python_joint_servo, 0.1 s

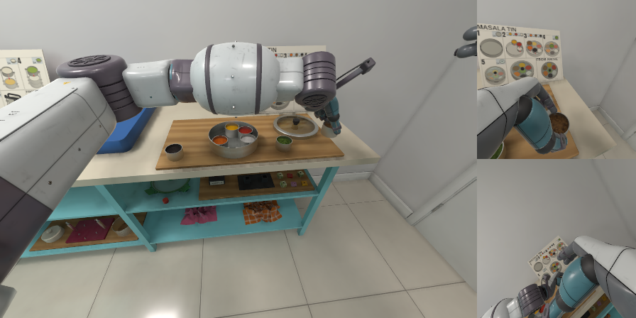R joints 67 64 9 137 -101 62 -83, 593 -228 1213, 29 90 -32, 95 -29 5, 119, tips 21 -14 152, 30 130 154, 6 130 155. L joints 129 27 -89 105 49 -67 117, 821 -138 969, 18 -56 -81, -95 -30 1, 31, tips 21 -22 153, 22 -92 155, 9 -54 85. Torso joints 289. Camera 256 21 1247, 73 20 -65, 27 -96 0
right.servo_j([1.162, 1.124, 0.163, 2.393, -1.765, 1.087, -1.453])
right.gripper.move(0.119)
right.move_thumb(0.021, -0.014, 0.152)
right.move_index(0.030, 0.130, 0.154)
right.move_middle(0.006, 0.130, 0.155)
left.servo_j([2.251, 0.463, -1.555, 1.825, 0.857, -1.168, 2.047])
left.gripper.move(0.031)
left.move_thumb(0.021, -0.022, 0.153)
left.move_index(0.022, -0.092, 0.155)
left.move_middle(0.009, -0.054, 0.085)
torso.move(0.289)

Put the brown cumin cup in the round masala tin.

right.servo_j([1.185, 1.131, 0.153, 2.391, -1.760, 1.090, -1.446])
left.servo_j([2.267, 0.567, -1.544, 1.877, 0.919, -1.103, 1.945])
left.gripper.move(0.016)
left.move_thumb(0.022, -0.031, 0.152)
left.move_index(0.023, -0.083, 0.154)
left.move_middle(0.009, -0.054, 0.082)
torso.move(0.285)
